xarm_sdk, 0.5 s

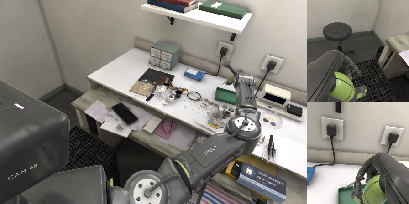R 544 -779 1013, 59 1 -81, 41 -87 29, 0, tips 18 38 106, 19 52 108, 7 45 63, -11 43 56, -22 42 51. L 433 67 885, 39 -50 -77, -73 -68 7, 13, tips 15 -27 124, 16 -67 125, 6 -43 74, -10 -40 66, -21 -39 60. Camera -110 -171 1544, 71 -23 -67, -25 -97 7
right.set_servo_cartesian([544.4, -779.1, 1012.7, 160.5, -30.8, 35.7])
right.set_gripper_position(0)
right.move_thumb(17.7, 37.7, 105.8)
right.move_index(18.9, 52.4, 108.2)
right.move_middle(6.6, 44.6, 62.8)
right.move_ring(-10.5, 43.1, 55.8)
right.move_little(-22.2, 42.3, 50.7)
left.set_servo_cartesian([433.0, 67.3, 884.9, 174.7, -39.1, -43.9])
left.set_gripper_position(111)
left.move_thumb(15.1, -27.4, 124.1)
left.move_index(15.5, -66.8, 125.3)
left.move_middle(6.0, -43.1, 74.3)
left.move_ring(-9.5, -40.2, 65.8)
left.move_little(-21.3, -38.9, 59.7)

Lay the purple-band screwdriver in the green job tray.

right.set_servo_cartesian([547.6, -801.3, 982.8, 159.6, -32.3, 32.2])
right.move_thumb(18.8, 42.3, 103.6)
right.move_index(19.5, 47.9, 105.8)
right.move_middle(6.6, 44.7, 62.8)
right.move_ring(-10.8, 43.3, 55.7)
right.move_little(-21.7, 42.3, 50.6)
left.set_servo_cartesian([432.9, 67.5, 884.8, 174.7, -39.1, -43.9])
left.move_thumb(15.3, -27.2, 124.1)
left.move_index(15.4, -66.5, 125.3)
left.move_middle(6.0, -43.2, 74.6)
left.move_little(-21.1, -38.9, 59.8)
